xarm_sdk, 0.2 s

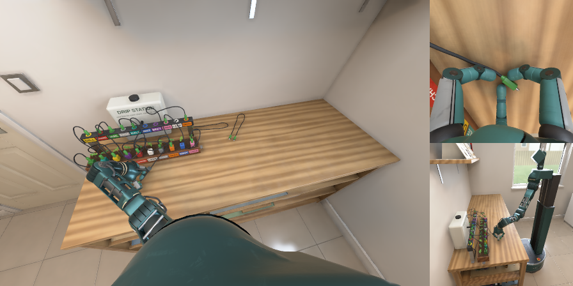R 511 289 -1, 0 0 -100, -78 62 0, 24, tips 0 -19 136, 18 10 137, -18 10 136. Base. Camera 104 -19 709, 62 -15 -77, -24 -97 0
arm.set_servo_cartesian([511.3, 289.2, -1.5, -179.8, 0.0, -128.4])
arm.set_gripper_position(139)
arm.move_thumb(0.0, -19.5, 135.5)
arm.move_index(18.0, 10.4, 136.6)
arm.move_middle(-18.1, 10.4, 136.0)
base.move(0.0, 0.0, 0.0)

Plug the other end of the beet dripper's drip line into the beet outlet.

arm.set_servo_cartesian([508.8, 287.8, -2.6, -180.0, -0.2, -128.4])
arm.set_gripper_position(144)
arm.move_thumb(0.0, -20.9, 136.8)
arm.move_index(17.0, 10.4, 136.6)
arm.move_middle(-17.9, 10.6, 136.1)
base.move(0.1, 0.0, 0.0)
